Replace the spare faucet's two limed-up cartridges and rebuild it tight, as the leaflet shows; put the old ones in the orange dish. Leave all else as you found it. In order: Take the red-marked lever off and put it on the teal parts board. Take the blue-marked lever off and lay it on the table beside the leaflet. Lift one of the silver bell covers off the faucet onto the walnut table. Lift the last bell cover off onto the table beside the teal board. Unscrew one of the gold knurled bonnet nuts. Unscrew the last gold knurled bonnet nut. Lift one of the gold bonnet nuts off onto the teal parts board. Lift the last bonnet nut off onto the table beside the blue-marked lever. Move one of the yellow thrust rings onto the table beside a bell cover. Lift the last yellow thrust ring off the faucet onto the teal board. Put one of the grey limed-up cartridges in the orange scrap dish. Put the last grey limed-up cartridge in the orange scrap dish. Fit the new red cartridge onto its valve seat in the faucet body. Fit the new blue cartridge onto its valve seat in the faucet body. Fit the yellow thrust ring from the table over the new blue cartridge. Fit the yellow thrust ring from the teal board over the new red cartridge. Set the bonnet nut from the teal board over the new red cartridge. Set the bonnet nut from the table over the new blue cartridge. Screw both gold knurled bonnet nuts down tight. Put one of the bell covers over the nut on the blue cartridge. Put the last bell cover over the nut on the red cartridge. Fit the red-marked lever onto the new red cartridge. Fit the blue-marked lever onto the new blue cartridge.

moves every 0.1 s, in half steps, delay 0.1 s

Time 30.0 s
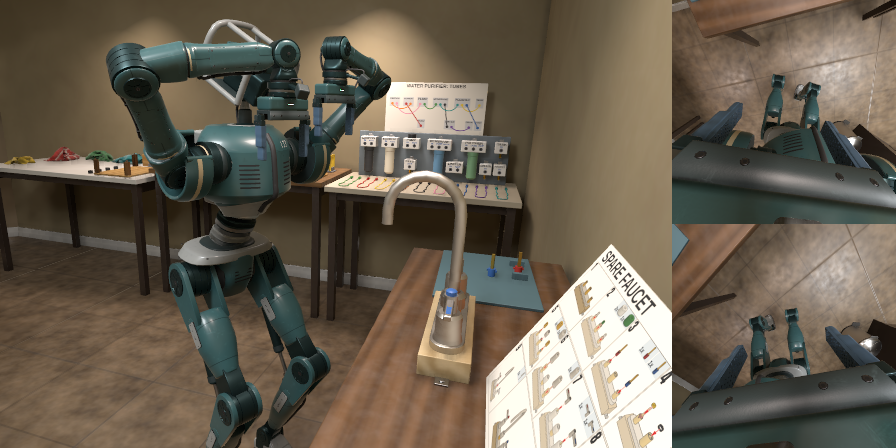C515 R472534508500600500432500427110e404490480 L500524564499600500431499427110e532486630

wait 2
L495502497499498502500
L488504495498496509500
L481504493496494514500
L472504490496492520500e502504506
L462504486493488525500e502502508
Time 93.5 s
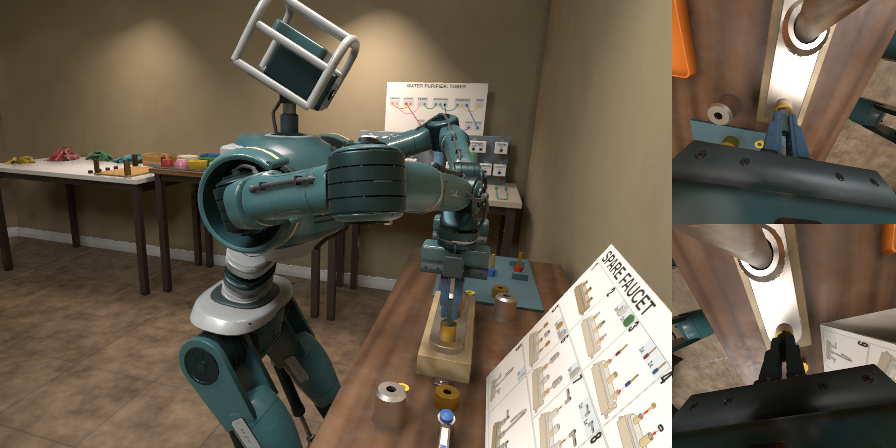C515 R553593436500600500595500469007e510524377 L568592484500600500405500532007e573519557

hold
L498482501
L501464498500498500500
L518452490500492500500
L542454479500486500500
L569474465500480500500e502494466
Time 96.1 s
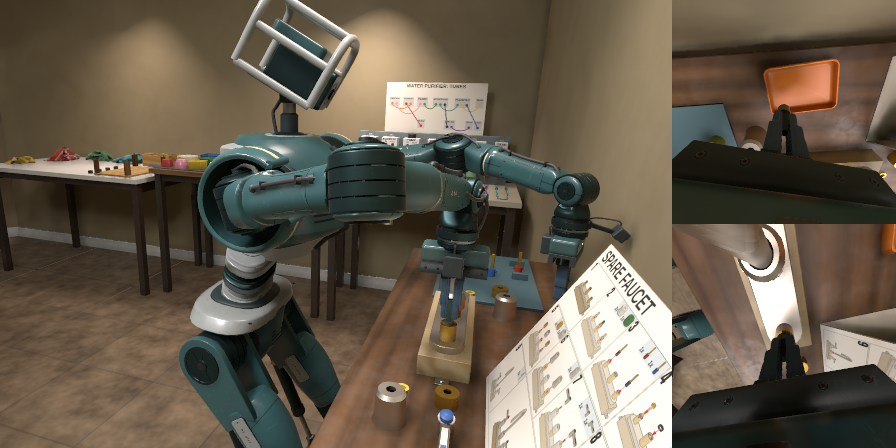C515 R553593436500600500595500469007e510523377 L614594461500600500444500417007e572530522

L500508500
hold
hold
hold
L502518499
L501536498
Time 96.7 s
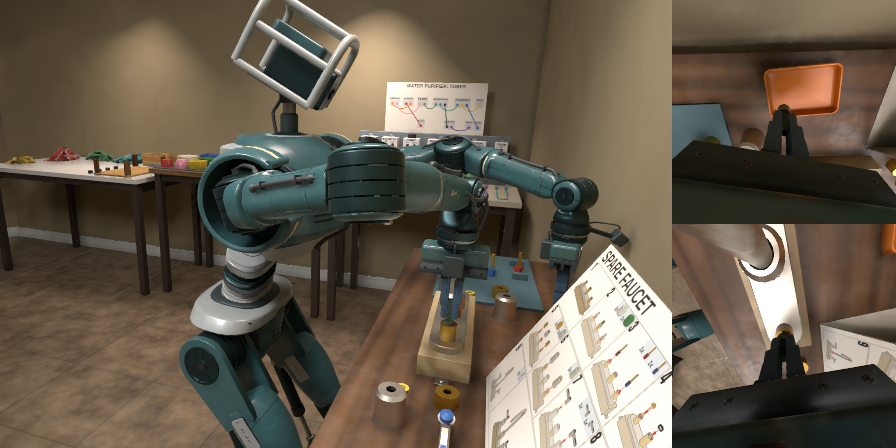C515 R553593436500600500595500469007e510523377 L614595461500600500446500416007e572531522

L499548496
L498548494e499518488
L499538496e499516490
L499526498500500500517e500514494
hold
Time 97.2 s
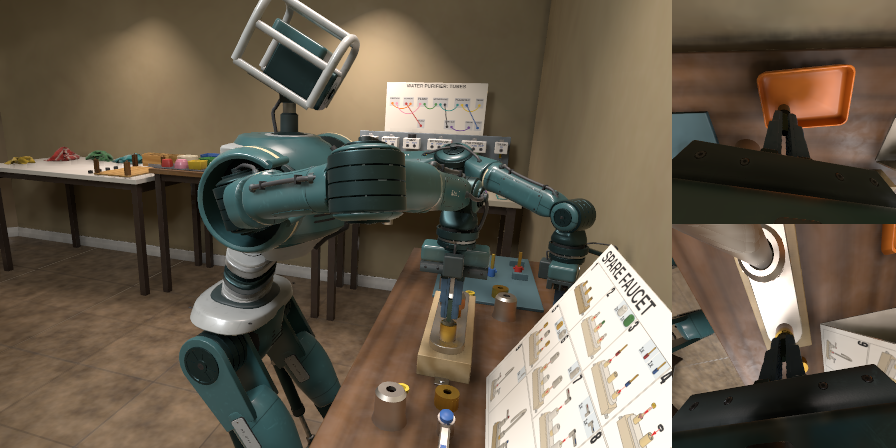C515 R553593436500600500595500469007e510523377 L614607460500600500446500416007e572536520

hold
L500500500
R500496500 L500498500
R500482500 L500484500
R504466499 L500462500
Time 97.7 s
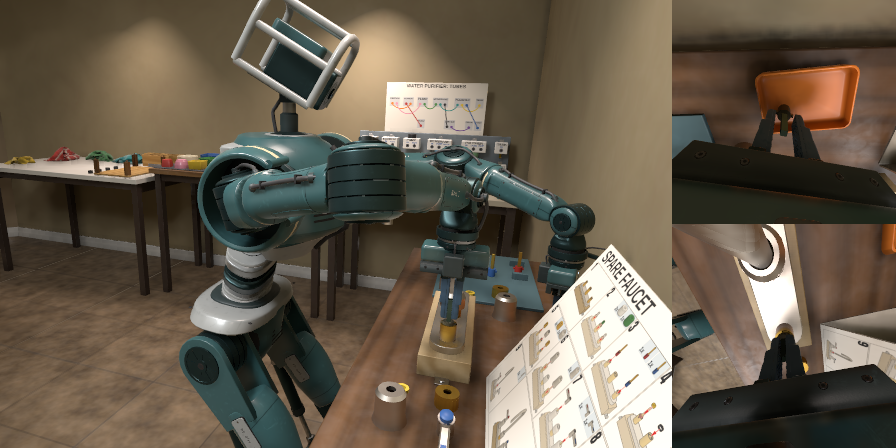C515 R553592436500600500595500469007e510523377 L614607460500600500446500416024e572536520

R524452497500504500500 L501430504
R551450497500510500500 L501410512500500500512
R582472495499518498500 L509422545500496500500e503446547
R601498495499522498500 L516450581500490500500
R604512498499524498500e554508549 L521474604501488502500
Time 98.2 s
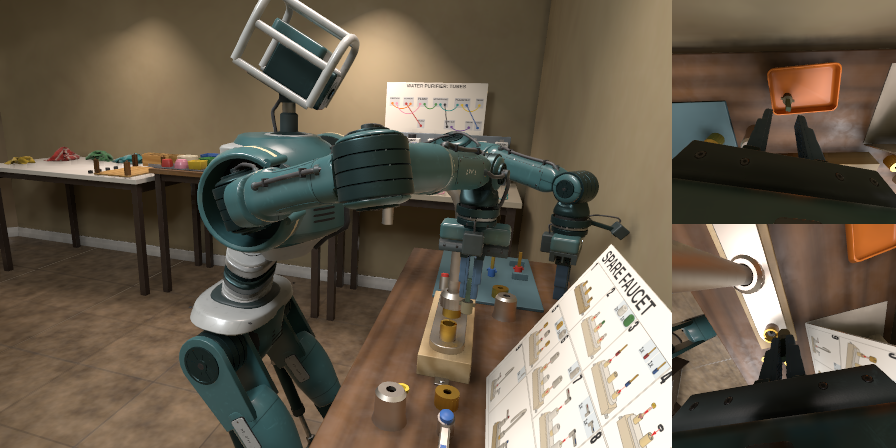C515 R563583435500600500592500462007e513520381 L615590464500600500447500415036e573527525

R595512505499526498500e551506552 L520486611501488502500
R571508506499532498500e537506541 L518490611500488500500
R545508505499536498500e526504530 L518492611500488500500
R533506505499538498500 L519492613501488502500
R531504507499540498500 L519494613501488502500
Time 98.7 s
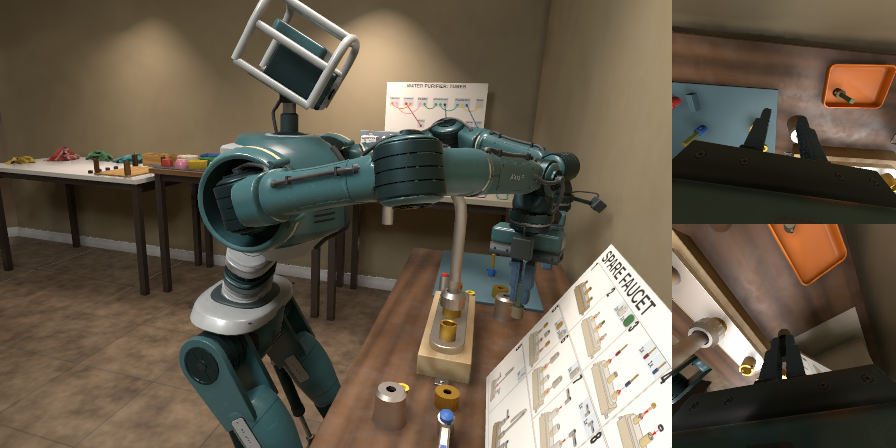C515 R584585436499600500579500439007e524522392 L620586492500600499456500410036e574521551

R534504509499540498500 L519496613502488499500e485496575
R534506509499538498500 L521498613502490499500e481496570
R532506509502538499500 L520498611501490502500e478502567
R532506509502538499500 L519500613501490502500e479506563
R533504511499538498500 L518500611502490499500
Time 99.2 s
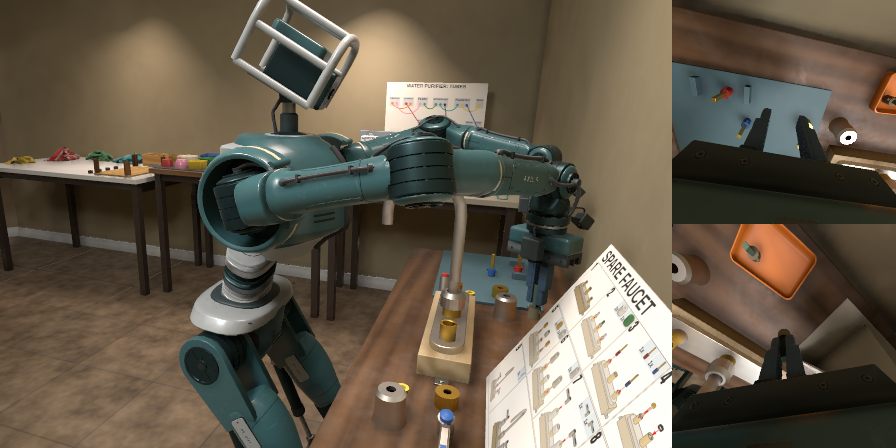C515 R593587438500600500552500415007e530523399 L625585522500600500466500406036e569521572

R535504513499538498500 L518500611502490499500
R535504513499538498500 L517512601500490500500
R533504511500540500500 L515524585500490500500
R533504511500540500500 L509532552502492499500
R533504511501538498500 L504530522502494499500e499506504
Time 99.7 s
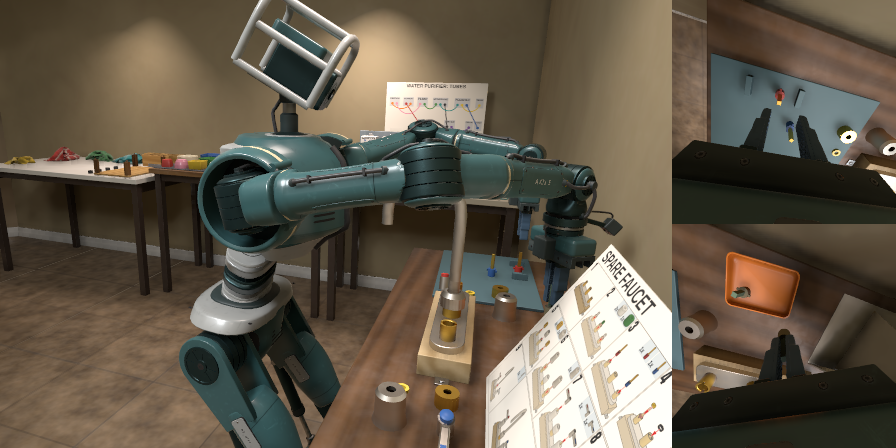C515 R602588442499600500515500401007e536527410 L630588550500600499475499403036e564526586

R528506510501538498500 L501522504
R523508508499538498500 L500510500500498500500
R523516508499536498500 L500506500
R523526508499534498500
R516530506500526500500e509516529
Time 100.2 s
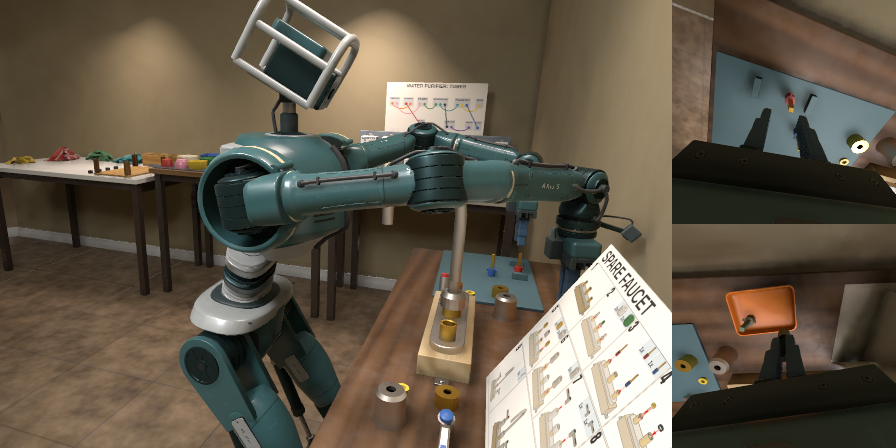C515 R609592444500600500481500402007e539531419 L630592552500600500478500403036e564526586

R509524502500516500500
R502512501500508500500
R500506500502504499500
hold
hold
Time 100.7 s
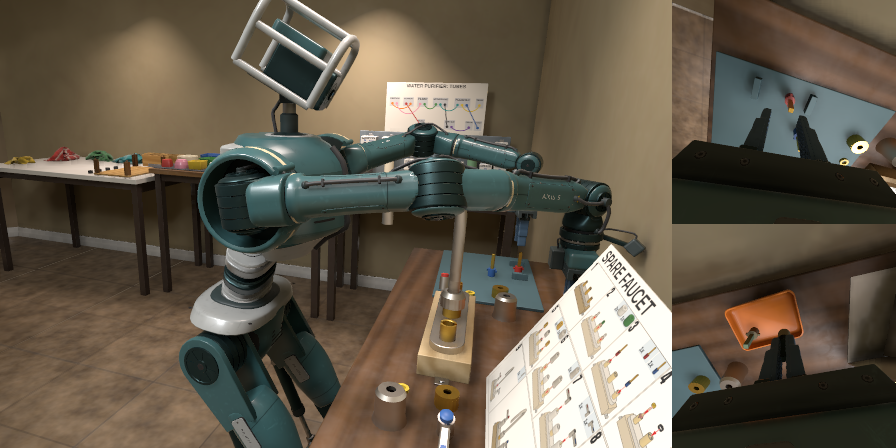C515 R611596445500600500470500405007e540532421 L630592552500600500478500403036e564526586

hold
hold
R498518501 L501514489
R498536501 L503530480499502502500
R498548499 L502550485
R498548499 L500560494
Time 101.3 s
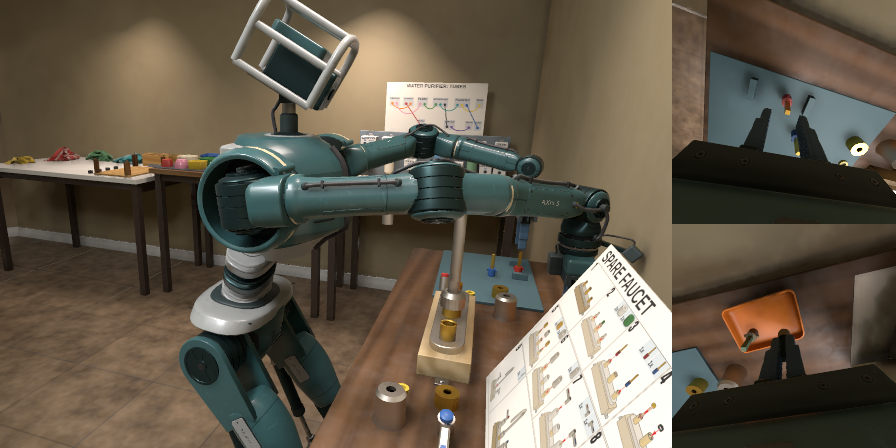C515 R610601445500600500470500405007e540536420 L631596549499600499477499403036e566529584

R496540501 L498552501
R498526501 L500534500
R500512500 L500516500
L500506500
R500500500
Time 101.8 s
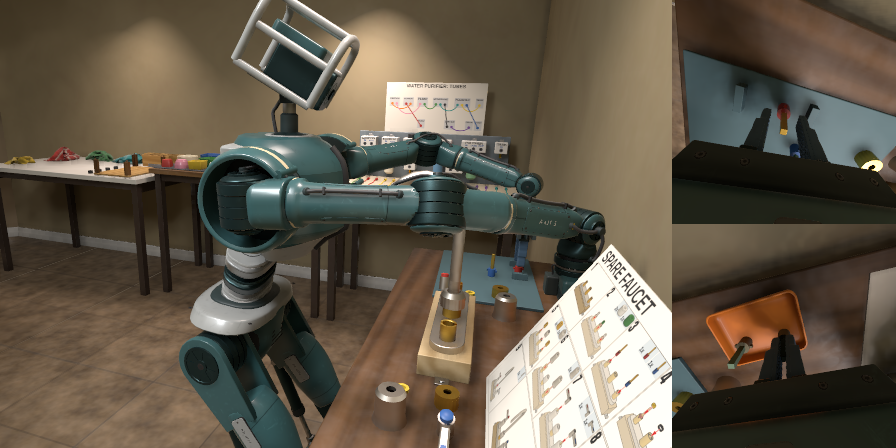C515 R610608445500600500470500405007e540539420 L630606549499600499477499403036e567532583

R500500500498500501517 L500500500500500500464
hold
R500500500500500500500
hold
hold
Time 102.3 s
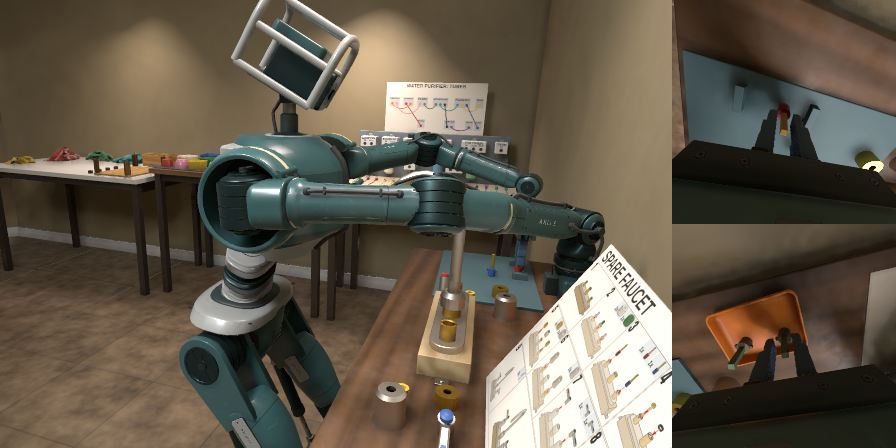C515 R610609444500600500470500405024e540539420 L630606549499600499477499403011e567532583

hold
hold
hold
R500484500 L500482500e499486498
R500466500 L500460500
R498436501 L494430493
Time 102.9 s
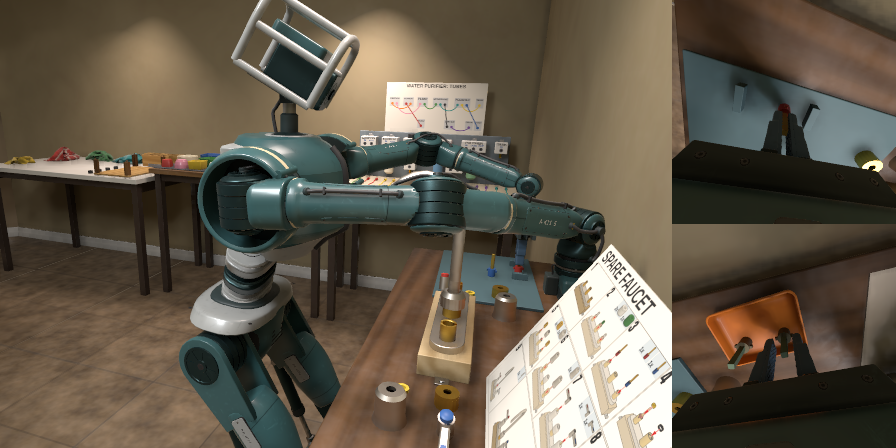C515 R610608445500600500470500405024e540538420 L630605549499600499477499403007e567531583

R496414501e493450496 L484412482
R485402500e488438487 L463418459500504500500
R473400500e481434477 L442436438500506500500
R463404501 L432450426500506500500
R456406500 L432452424500504500500e491466497
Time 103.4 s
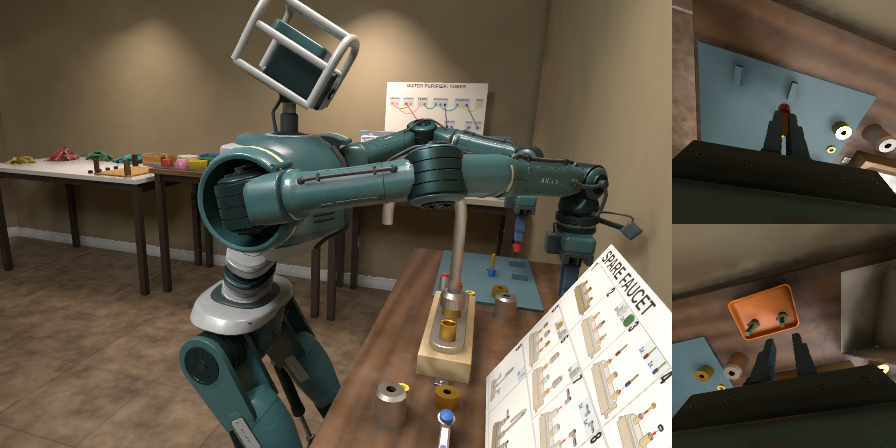C515 R607586445500600500470500405024e538525417 L623586541500600500474500403007e563523585

R450408500 L432452424500504500500e493466490
R450408500501500502500 L433454428498506501500e496468487
R451408502 L448466444
R452408502 L466478464
R452408502 L484490482501502502500
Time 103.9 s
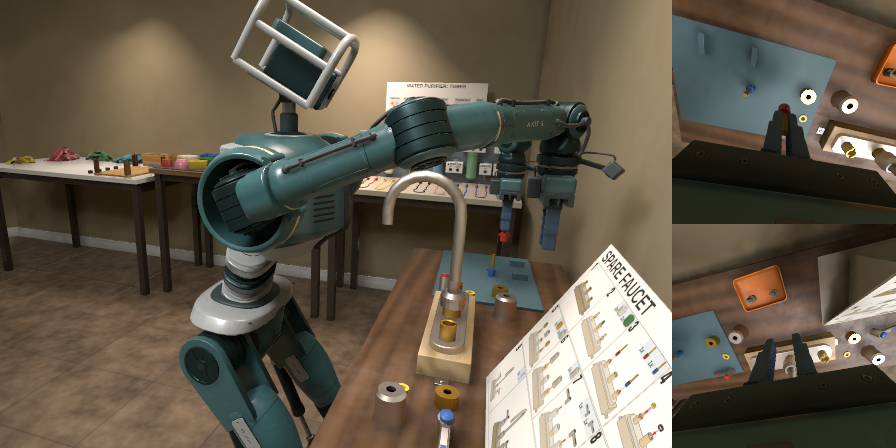C515 R594558445501600500470500405024e528508408 L605574522500600500470500405007e562514583

R450408500e467452493
R452410502e466454498
R454416501e471460500
R467436501e480472502
R479458500
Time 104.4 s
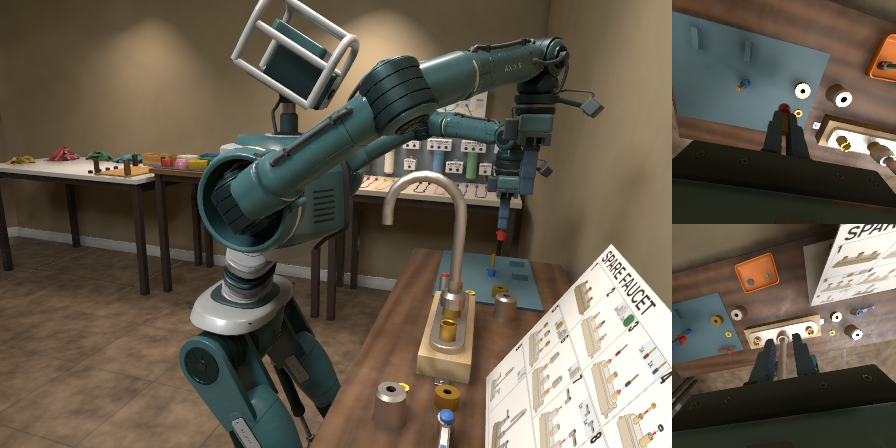C515 R583536445500600500470500405024e521498406 L604573521500600500469500405007e562514582

R490480501
hold
R500502500
hold
hold
R500500500
